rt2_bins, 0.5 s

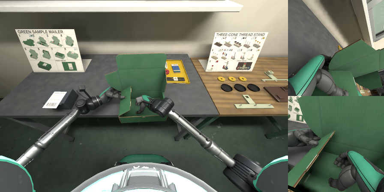R 409 38 810, -6 53 -85, 100 4 -5, 44, tips 15 17 124, 21 76 125, 5 76 126, -13 76 122, -27 79 109. L 477 113 877, 1 -100 -1, -97 -1 23, 96, tips 20 7 124, 21 -105 124, 4 -106 125, -13 -107 122, -28 -103 103. Base. Head 0 47. Camera 123 0 1306, 60 0 -80, 0 -100 0

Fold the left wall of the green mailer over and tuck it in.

0 128 128 128 128 128 128 137 128 128 128 128 128 128 128 128 128 128 128 128 128 128 128 126 122 116 141 108 133 0 124 127 128 128 128 128 128 128 128 128 128 128 128 128 128 128 128 128 128 128
